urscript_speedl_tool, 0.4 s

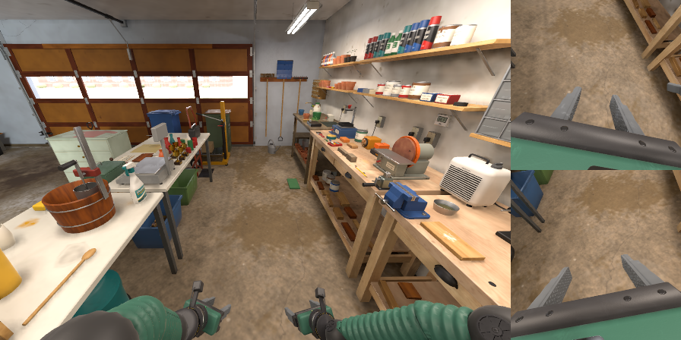R 168 779 407, -17 74 65, 97 0 26, 92. L -124 706 377, 25 74 62, 92 0 -38, 54. Base. Head 0 26. Camera 1533, 0 44 90, 100 0 0

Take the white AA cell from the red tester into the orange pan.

speedl(in_tool([0.000, 0.000, 0.000, 0.00, 0.00, 0.00]), a=5) # right
rq_move(42) # right
speedl(in_tool([0.000, 0.000, 0.000, 0.00, 0.00, 0.00]), a=5) # left
rq_move(131) # left
set_base([0.286, 0.002, 0.004])
set_head([0.00, 0.00])
